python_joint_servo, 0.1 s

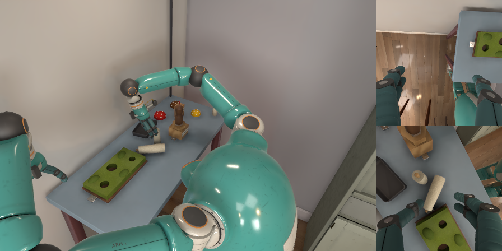R joints 111 54 -84 88 -68 103 83, 457 -173 142, -22 -18 -96, -89 43 12, 58, tips 0 -38 146, 12 36 147, -12 37 147. L joints 111 86 -67 93 -69 111 -53, 432 349 280, 1 0 -100, 0 -100 0, 126, tips 0 75 145, 12 -74 147, -12 -74 147. Torso joints 470. Base. Camera -100 548 865, 36 -71 -61, -88 -48 5
right.servo_j([1.939, 0.937, -1.473, 1.541, -1.186, 1.803, 1.441])
right.gripper.move(0.058)
right.move_thumb(0.000, -0.038, 0.146)
right.move_index(0.012, 0.036, 0.147)
right.move_middle(-0.012, 0.037, 0.147)
left.servo_j([1.929, 1.496, -1.168, 1.627, -1.196, 1.945, -0.917])
left.gripper.move(0.126)
left.move_thumb(0.000, 0.075, 0.145)
left.move_index(0.012, -0.074, 0.147)
left.move_middle(-0.012, -0.074, 0.147)
torso.move(0.470)
base.move(0.000, 0.000, 0.000)

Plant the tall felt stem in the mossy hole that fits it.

right.servo_j([1.956, 0.852, -1.620, 1.439, -1.151, 1.797, 1.640])
right.gripper.move(0.059)
right.move_thumb(0.000, -0.039, 0.146)
right.move_index(0.012, 0.037, 0.147)
left.servo_j([1.932, 1.498, -1.166, 1.628, -1.195, 1.947, -0.916])
